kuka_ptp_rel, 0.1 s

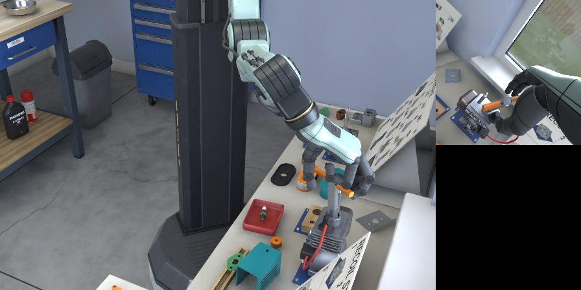R joints 12 42 64 35 -91 -64, 757 -21 260, 0 0 -100, 54 84 0, 63, tips 20 18 149, 30 100 150, 8 101 149, -13 48 78. Torso joints 789. Camera 1486 -505 887, -80 27 -53, 31 95 0

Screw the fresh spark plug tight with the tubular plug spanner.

PTP_REL {A1 -0.92, A2 -2.49, A3 4.44, A4 -3.07, A5 1.97, A6 7.09}
GRIP(55.2)
SET_thumb({thumb_x -1.8, thumb_y -30.5, thumb_z 4.0})
SET_index({index_x 1.7, index_y 13.5, index_z 1.0})
SET_middle({middle_x 0.1, middle_y 12.0, middle_z 2.5})
SET_ring({ring_x 0.0, ring_y 0.1, ring_z 4.1})
